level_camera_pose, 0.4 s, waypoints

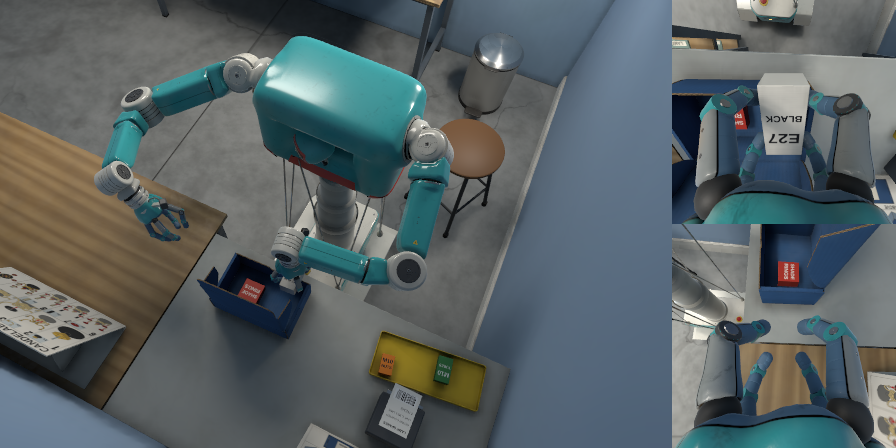R -406 1233 578, 57 76 -31, -79 40 -47, 44, tips 0 -29 123, 28 0 123, 0 29 123, -29 0 123. L -89 1308 482, 1 100 1, 93 -1 38, 60, tips 0 36 123, 37 0 123, 0 -37 123, -37 0 123. Base. Camera 1435, 2 90 44, 100 -2 0
R398808394557576469421540453044t500500500i500500500m500500500r500500500 L478827371501600501593499538060t500500500i500500500m500500500r500500500 B500500500

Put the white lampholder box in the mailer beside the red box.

R399808394557576469421540453044 L465828358500600501593500537045t500492498i487500497m500513497r512500497
